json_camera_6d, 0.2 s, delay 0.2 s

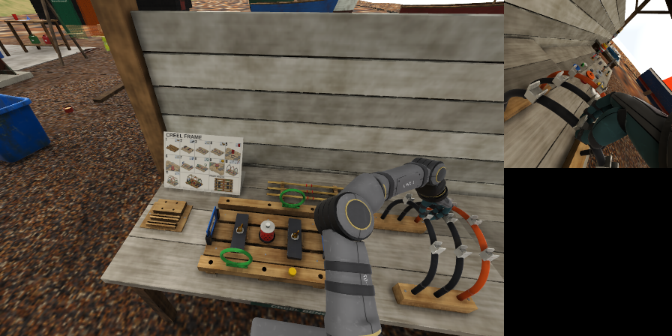R 559 152 658, 0 76 65, 99 8 -9, 13, tips 13 27 104, 20 52 105, 6 52 105. Base. Camera 815, 0 -76 -65
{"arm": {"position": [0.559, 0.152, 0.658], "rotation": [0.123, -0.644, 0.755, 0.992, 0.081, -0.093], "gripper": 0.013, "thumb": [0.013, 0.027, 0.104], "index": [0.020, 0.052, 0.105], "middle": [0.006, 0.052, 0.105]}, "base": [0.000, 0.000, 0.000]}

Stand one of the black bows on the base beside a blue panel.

{"arm": {"position": [0.559, 0.110, 0.622], "rotation": [0.123, -0.644, 0.755, 0.992, 0.081, -0.093], "gripper": 0.001, "thumb": [0.016, 0.048, 0.096], "index": [0.018, 0.042, 0.101], "middle": [0.005, 0.041, 0.100]}, "base": [0.000, 0.000, 0.000]}
